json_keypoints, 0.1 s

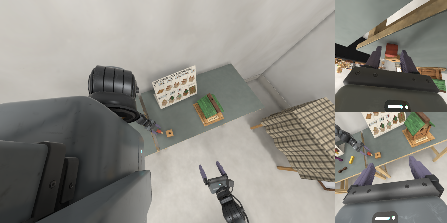R 396 -29 334, -8 81 -58, 100 6 -5, 94. L 97 276 29, 55 -35 -76, 54 84 0, 53. Base. Camera 166 56 1042, 4 36 -93, 99 -11 0
{"right": {"points": [405.2, -126.9, 402.9, 338.8, -32.9, 336.5, 452.5, -25.9, 330.7]}, "left": {"points": [30.7, 317.9, 120.1, 116.7, 307.0, 29.4, 77.4, 245.2, 29.2]}, "base": [0.0, 0.0, 0.000]}

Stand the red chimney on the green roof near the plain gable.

{"right": {"points": [405.1, -126.6, 402.8, 338.7, -32.6, 336.5, 452.3, -25.6, 330.7]}, "left": {"points": [33.5, 316.1, 115.6, 119.1, 305.4, 24.5, 79.9, 243.6, 24.3]}}
